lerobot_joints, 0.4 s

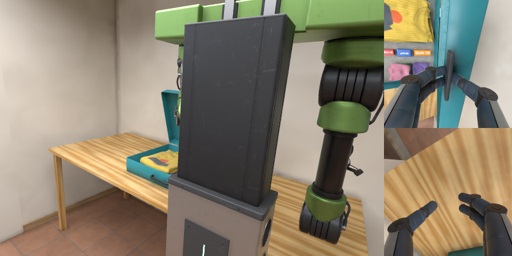R joints 1 -4 128 -13 -81 -163, 486 -246 208, 9 0 -100, -94 34 -8, 38, tips 0 -28 146, 12 27 147, -12 27 147. L joints 42 52 99 37 -93 161, 630 567 542, 41 -1 -91, 91 0 41, 4, tips 0 11 144, 12 -10 145, -12 -10 145. Torso joints 679. Base. Camera -574 -208 636, 81 54 -23, 57 -82 6
{"right_j1.pos": 0.5, "right_j2.pos": -4.0, "right_j3.pos": 128.3, "right_j4.pos": -12.6, "right_j5.pos": -81.0, "right_j6.pos": -162.8, "right_grip.pos": 30, "right_thumb_x.pos": 0.0, "right_thumb_y.pos": -27.9, "right_thumb_z.pos": 145.6, "right_index_x.pos": 11.5, "right_index_y.pos": 26.8, "right_index_z.pos": 146.8, "right_middle_x.pos": -11.5, "right_middle_y.pos": 27.0, "right_middle_z.pos": 146.9, "left_j1.pos": 41.6, "left_j2.pos": 51.9, "left_j3.pos": 98.9, "left_j4.pos": 37.0, "left_j5.pos": -92.6, "left_j6.pos": 161.2, "left_grip.pos": 3, "left_thumb_x.pos": 0.0, "left_thumb_y.pos": 10.8, "left_thumb_z.pos": 143.5, "left_index_x.pos": 11.5, "left_index_y.pos": -10.0, "left_index_z.pos": 145.1, "left_middle_x.pos": -11.5, "left_middle_y.pos": -10.1, "left_middle_z.pos": 145.3, "t1.pos": 678.8, "forward.pos": 0.0, "left.pos": 0.0, "turn_left.pos": 0.0}

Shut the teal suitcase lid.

{"right_j1.pos": 0.6, "right_j2.pos": -4.1, "right_j3.pos": 128.4, "right_j4.pos": -12.6, "right_j5.pos": -80.8, "right_j6.pos": -162.8, "right_grip.pos": 30, "right_thumb_x.pos": 0.0, "right_thumb_y.pos": -28.0, "right_thumb_z.pos": 145.6, "right_index_x.pos": 11.5, "right_index_y.pos": 26.9, "right_index_z.pos": 146.7, "right_middle_x.pos": -11.5, "right_middle_y.pos": 27.1, "right_middle_z.pos": 146.8, "left_j1.pos": 42.0, "left_j2.pos": 51.5, "left_j3.pos": 100.3, "left_j4.pos": 37.2, "left_j5.pos": -93.2, "left_j6.pos": 161.7, "left_grip.pos": 0, "left_thumb_x.pos": 0.0, "left_thumb_y.pos": -1.6, "left_thumb_z.pos": 138.1, "left_index_x.pos": 11.5, "left_index_y.pos": 1.2, "left_index_z.pos": 140.6, "left_middle_x.pos": -11.5, "left_middle_y.pos": 2.0, "left_middle_z.pos": 140.3, "t1.pos": 679.2, "forward.pos": -0.1, "left.pos": 0.0, "turn_left.pos": 0.0}
